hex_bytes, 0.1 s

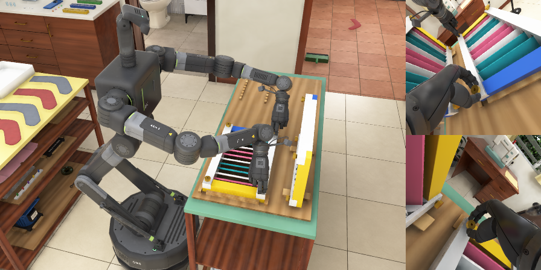R 203 1092 1019, 0 100 0, -14 0 -99, 18, tips 15 30 124, 23 63 126, 6 63 125, -10 43 56, -22 42 50. L 309 1094 1384, 1 100 0, 25 0 97, 18, tips 17 -30 124, 24 -63 125, 6 -63 125, -10 -43 56, -22 -41 51. Base. Camera 1171, -2 63 78, 100 3 0

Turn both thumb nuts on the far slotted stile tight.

803805800800800800F7D800800800800800800800800800800800800800800800800800800800800800F9A7EC8057FF800800800800800800800800800800800800800800800
